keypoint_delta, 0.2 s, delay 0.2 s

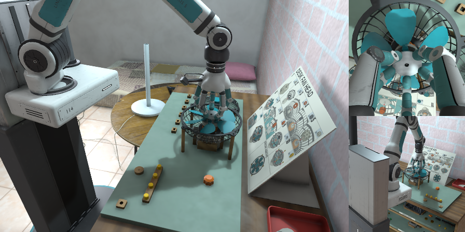R 127 418 720, 0 100 0, 71 0 70, 42, tips 0 -27 147, 28 -9 147, 17 24 147, -18 25 147, -29 -10 147. Base. Camera 567, 0 52 85, 100 0 0

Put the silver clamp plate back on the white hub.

R500505500510500511489500490t500507497i490504495m494493496r506492496l510503496 B500500500
